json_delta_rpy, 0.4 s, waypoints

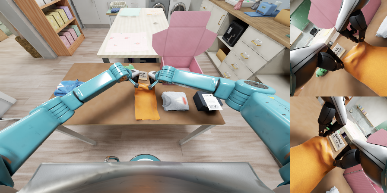R 582 -48 883, 12 0 -99, 92 38 11, 0, tips 15 37 125, 16 52 126, 6 45 63. L 589 61 890, 12 -1 -99, -91 39 -11, 0, tips 15 -40 125, 17 -53 126, 7 -45 63. Base. Head 0 54. Camera 137 0 1364, 58 0 -81, 0 -100 0

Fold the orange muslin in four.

{"right": {"position": {"x": -20.4, "y": -3.5, "z": 14.1}, "rotation": {"roll": 0.0, "pitch": -2.3, "yaw": 0.3}, "thumb": {"thumb_x": 2.0, "thumb_y": 20.5, "thumb_z": -7.8}, "index": {"index_x": 3.9, "index_y": -20.6, "index_z": -8.9}, "middle": {"middle_x": 0.0, "middle_y": -0.2, "middle_z": 0.6}}, "left": {"position": {"x": -22.0, "y": -1.6, "z": 15.1}, "rotation": {"roll": 0.5, "pitch": -2.9, "yaw": -0.1}, "thumb": {"thumb_x": 1.5, "thumb_y": -20.0, "thumb_z": -7.8}, "index": {"index_x": 3.4, "index_y": 20.3, "index_z": -8.6}, "middle": {"middle_x": 0.0, "middle_y": 0.0, "middle_z": -0.1}}, "base": {"forward": 0.2, "left": 0.0, "turn_left": 0.0}}
